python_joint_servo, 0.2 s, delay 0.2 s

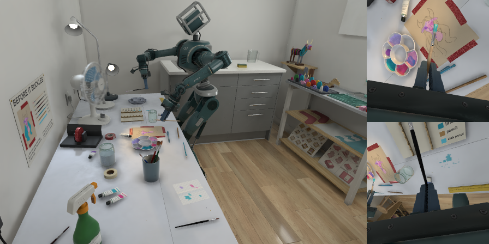R joints 82 1 -84 78 -89 75 -99, 426 149 188, -10 37 -92, -12 -93 -36, 3. L joints 41 104 -72 105 91 -29 -54, 368 552 110, 47 1 -88, -74 -54 -40, 7. Torso joints 369. Base. Camera 572 1831 685, -23 -88 -42, -97 23 3
right.servo_j([1.423, 0.015, -1.457, 1.366, -1.550, 1.306, -1.726])
right.gripper.move(0.003)
left.servo_j([0.708, 1.824, -1.265, 1.826, 1.597, -0.515, -0.946])
left.gripper.move(0.007)
torso.move(0.369)
base.move(0.000, 0.000, 0.000)

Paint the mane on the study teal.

right.servo_j([1.288, -0.140, -1.331, 1.105, -1.494, 1.057, -1.561])
right.gripper.move(0.000)
left.servo_j([0.668, 1.710, -1.213, 1.793, 0.715, -0.702, -0.443])
left.gripper.move(0.000)
